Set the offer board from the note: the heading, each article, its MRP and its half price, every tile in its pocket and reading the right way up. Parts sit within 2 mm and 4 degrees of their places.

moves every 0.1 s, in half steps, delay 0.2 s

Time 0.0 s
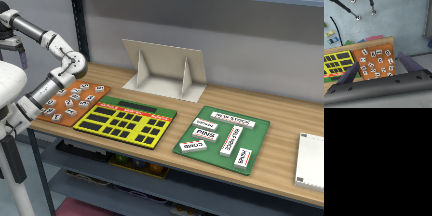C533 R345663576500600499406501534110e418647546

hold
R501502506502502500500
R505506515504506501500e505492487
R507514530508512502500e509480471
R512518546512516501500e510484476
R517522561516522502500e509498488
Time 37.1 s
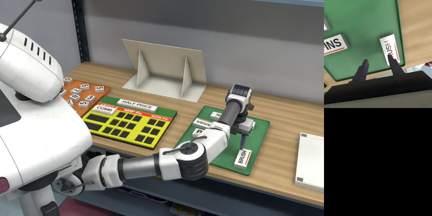C533 R573720510499600500588501452054e522669436

R518508492
R507504496498498500500
hold
hold
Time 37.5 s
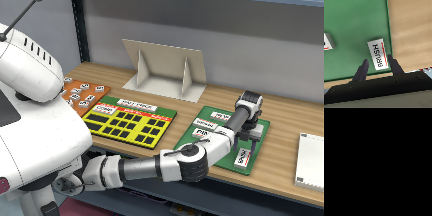C533 R580723506500600501591500459054e523671436

R500500500
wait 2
R500510500
R500520500
R500526500
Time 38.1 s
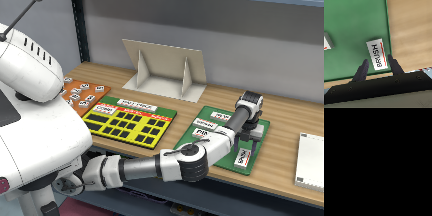C533 R580723506500600500591500459054e523671437

R500524500
R500518500
R500514500
hold
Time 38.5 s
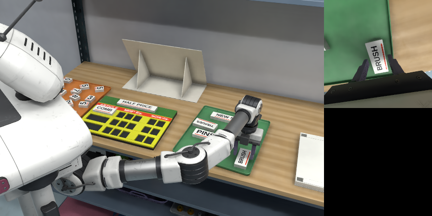C533 R580728506500600500591500459054e523674436

hold
R500500500500500500481
hold
hold
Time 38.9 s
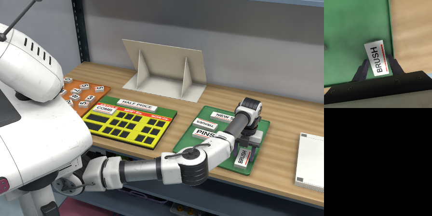C533 R580730506500600500591500459054e523674436

hold
hold
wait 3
R500492500
R500482500
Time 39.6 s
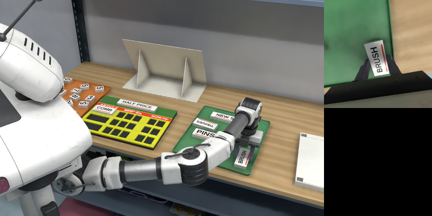C533 R580730506500600500591500459045e523674436

R500472500
R498466501
R488464506500504500500
R475468511500508500500
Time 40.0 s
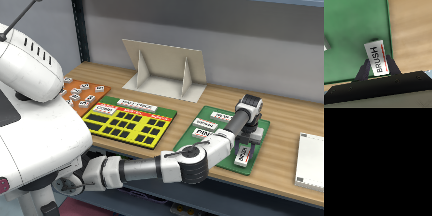C533 R580726506500600500591500459045e523673436

R457476519500512500500
R440482527500516500500
R422488537502522500500
R408494542501526502500
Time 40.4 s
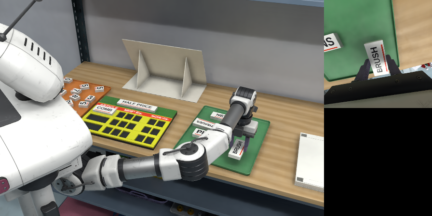C533 R573720509500600500588500452045e522669435

R404498543500528502500
R401500545500528502500
R401500545500528500500
R403500545500528500500
